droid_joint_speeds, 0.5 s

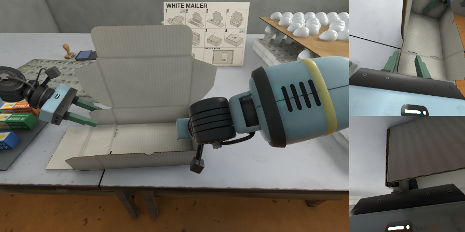R joints 147 15 -117 111 -117 63 -82, 558 -17 781, 57 9 -82, -16 99 0, 9. L joints 103 67 -67 91 -51 64 -70, 567 288 810, 15 -79 -59, -99 -17 -3, 45. Torso joints 247. Base. Head 6 44. Camera 243 8 1150, 72 8 -69, 10 -99 0

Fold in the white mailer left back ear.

[0.00, 0.00, 0.00, 0.00, -0.02, -0.01, 0.00, 1.00, 0.31, 0.04, -0.20, 0.91, -1.28, 0.02, 1.20, 0.59, 0.000, 0.000, 0.000, 0.000, 0.00, 0.00]
